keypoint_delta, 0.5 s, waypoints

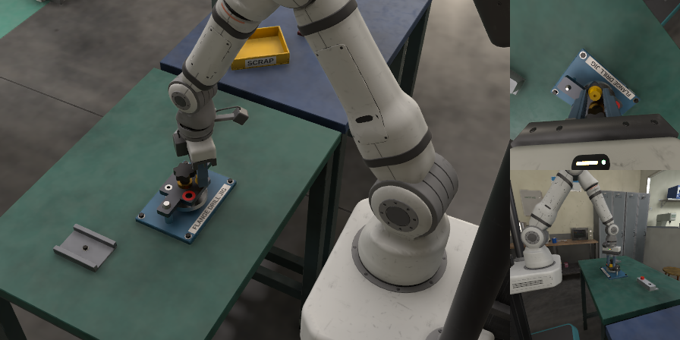R -115 1026 978, 0 100 0, 30 0 -96, 28. Base. Camera 1099, 0 72 69, 100 0 0

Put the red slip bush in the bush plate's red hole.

R498435514494501506505501495
